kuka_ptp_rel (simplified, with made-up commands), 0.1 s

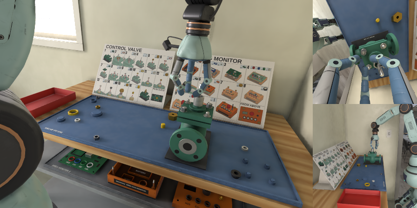R joints 25 6 108 4 59 20, 377 -168 1074, 0 1 -100, 69 -72 0, 28, tips 0 -22 147, 19 11 147, -19 11 147. Torso joints 270. Base. Camera -106 -242 1238, 86 30 -41, 36 -93 6

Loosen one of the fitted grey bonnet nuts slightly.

PTP_REL {A1 0.45, A2 0.82, A3 -3.31, A4 -0.11, A5 2.64, A6 5.39}
GRIP(27.9)
